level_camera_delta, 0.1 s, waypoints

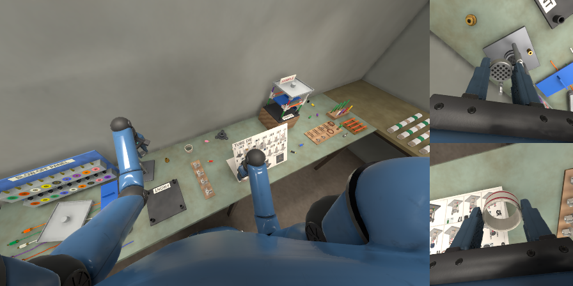R 161 725 314, -1 100 9, -92 3 -39, 57. L -408 682 431, 0 100 0, -47 0 -89, 34. Base. Camera 902, 0 81 59, 100 0 0

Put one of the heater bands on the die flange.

R500500500500500500488 L465507491502491503489
